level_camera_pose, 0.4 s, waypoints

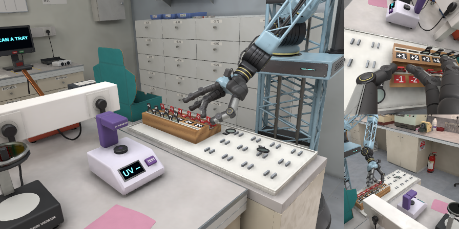R 115 351 907, -67 65 -37, -64 -24 73, 22, tips 0 -24 176, 30 104 172, 0 21 178, -30 103 173. Camera 430, -2 35 94, 100 5 0
R529588477433565463436476573022t500500500i500500500m500500500r500500500

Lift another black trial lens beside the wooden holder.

R532584475434566464433468567023t500499500i500520485m500502500r500521485
